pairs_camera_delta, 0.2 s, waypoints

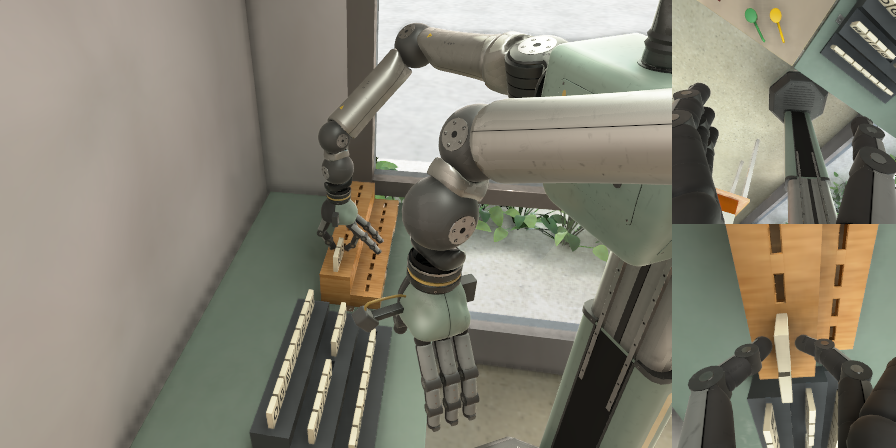R 11 55 1431, 3 81 59, 98 9 -17, 21, tips 0 -21 145, 23 102 129, 0 18 146, -23 102 129. L 112 178 687, 3 82 58, -31 -54 78, 126, tips 0 76 145, 23 -74 147, 0 -74 147, -23 -74 147. Base. Camera 1796, -2 -81 -58

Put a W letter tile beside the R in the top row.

R: position x=+0 y=-6 z=-3 thumb thumb_x=+0 thumb_y=+0 thumb_z=+0 index index_x=+0 index_y=+0 index_z=+0 middle middle_x=+0 middle_y=+0 middle_z=+0 ring ring_x=+0 ring_y=+0 ring_z=+0 | L: rotation rx=+0.0 ry=+0.0 rz=+0.1 | base forward=+0 left=+0 turn_left=+0.0
